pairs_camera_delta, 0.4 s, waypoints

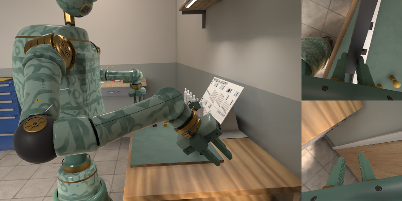R 191 153 563, 70 68 20, 69 -58 -43, 28. L -86 37 1428, 6 97 24, 97 -12 23, 20. Base. Camera 455, -3 -97 -23

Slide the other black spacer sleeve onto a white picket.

R: position x=+0 y=+0 z=+0 | L: position x=+35 y=-62 z=-41 rotation rx=+5.6 ry=+35.5 rz=-1.5 grip=-20 | base forward=+0 left=+0 turn_left=+0.0
